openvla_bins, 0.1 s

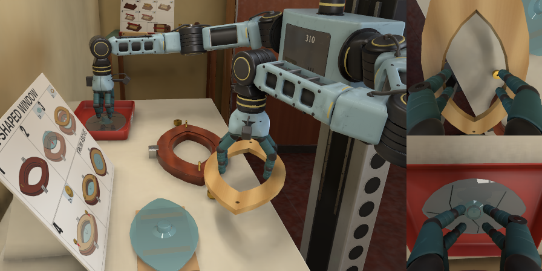R -337 -82 1275, -3 91 40, 8 41 -91, 29, tips 18 -22 131, 19 23 131, -19 22 131, -19 -23 131. L 93 68 810, -3 92 40, -98 -11 17, 80, tips 19 49 132, 19 -47 132, -19 -47 132, -19 49 131. Base. Camera 493, 3 -91 -40

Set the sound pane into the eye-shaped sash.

128 119 122 128 128 128 64 128 128 128 128 128 128 128 128 128 128 128 128 128 128 128 128 128 128 255 128 128 128 128 128 128 128 128 128 128 128 128 128 128 128
